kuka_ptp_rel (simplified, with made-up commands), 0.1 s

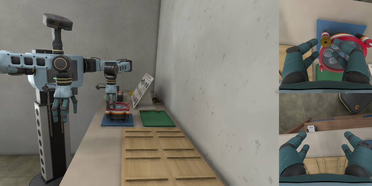R joints 103 41 -99 95 -81 88 102, 501 -164 162, 2 1 -100, -66 75 -1, 87, tips 19 -52 131, 19 52 131, -19 52 131, -19 -52 131. L joints 94 44 -94 111 -88 88 -151, 435 139 125, 0 0 -100, -79 62 0, 35, tips 19 25 131, 19 -26 131, -19 -25 131, -19 25 131. Torso joints 703. Base. Camera 1146 -446 422, -62 75 -23, 76 65 5

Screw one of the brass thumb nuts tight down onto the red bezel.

R: PTP_REL {A1 -0.12, A2 0.02, A3 -0.07, A4 0.04, A5 -0.11, A6 -0.15, A7 0.01}
R: GRIP(87.7)
L: PTP_REL {A1 0.14, A2 0.77, A3 -0.31, A4 1.19, A5 -0.05, A6 -0.48, A7 13.03}
L: GRIP(34.4)
SET_torso({t1 1.3})
